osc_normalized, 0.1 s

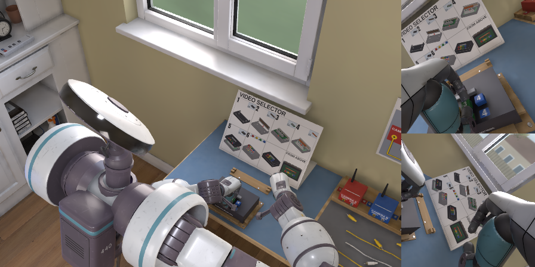R 597 -249 195, 47 -2 -88, 67 65 35, 10, tips 24 37 133, 26 80 136, 9 54 93. L 536 -61 62, 13 1 -99, -98 -11 -13, 3, tips 24 -41 133, 27 -72 135, 9 -56 78. Base. Camera -398 -633 1549, 56 43 -71, 60 -80 -1

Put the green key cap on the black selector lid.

[0.000, 0.000, 0.000, 0.000, 0.000, 0.000, 0.83, 0.000, 0.000, 0.000, 0.000, 0.000, 0.000, 0.000, 0.000, 0.000, 0.002, 0.004, -0.008, 0.000, 0.000, 0.000, 0.99, 0.000, 0.000, 0.000, 0.000, 0.000, 0.000, 0.000, 0.000, 0.000, 0.000, 0.000, 0.000]
